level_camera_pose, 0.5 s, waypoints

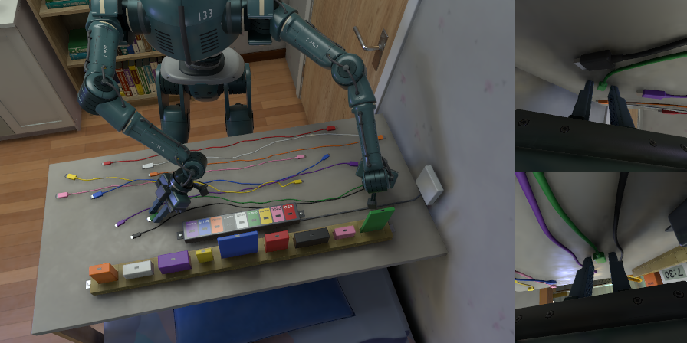R -297 1036 505, -61 70 -36, 50 -1 -86, 23. L 374 1036 666, 30 71 64, -91 0 42, 23. Base. Camera 1052, 0 85 53, 100 0 0
R426759376439570464550499414023 L594759416530571564409500542023 B500500500

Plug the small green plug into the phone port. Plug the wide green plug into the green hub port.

R426759376439570464550499414000 L594759416530571564409500542000
